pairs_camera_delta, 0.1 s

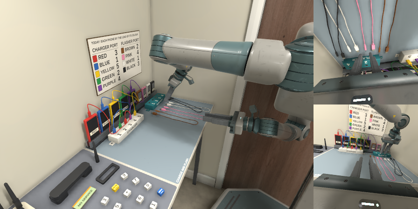R 245 62 862, -86 -13 49, 50 -41 76, 26. L 67 -39 1148, -36 72 59, -44 42 -79, 27. Base. Camera 569, -1 -89 -46

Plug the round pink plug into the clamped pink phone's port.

R: position x=+0 y=+0 z=+0 | L: position x=+0 y=+3 z=+2 rotation rx=+0.5 ry=-0.7 rz=+1.3 grip=-6 | base forward=+0 left=+0 turn_left=+0.0
